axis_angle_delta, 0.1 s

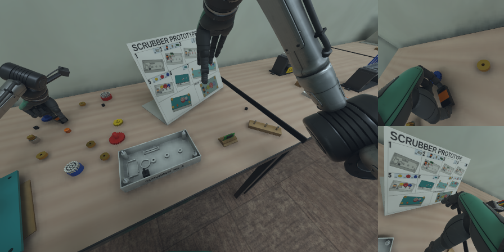R 596 -38 231, 0 0 -100, 100 0 0, 96, tips 15 -12 123, 21 106 124, 4 106 125, -13 107 122, -28 104 102. L 631 541 20, 0 0 -100, -35 -94 0, 28, tips 15 -16 124, 15 -74 125, 6 -44 64, -10 -41 57, -21 -40 52. Base. Head 0 26. Camera 244 0 371, 69 0 -72, 0 -100 0

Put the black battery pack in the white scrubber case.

right position: 0.0 0.0 0.0
left position: -0.1 -0.1 0.8; gripper: 1.3; thumb: 0.1 -1.1 -0.1; index: 0.1 1.2 -0.2; middle: 0.0 -0.1 -0.2; ring: -0.1 -0.1 -0.1; little: 0.0 0.0 0.0
base: 0.0 0.0 0.0
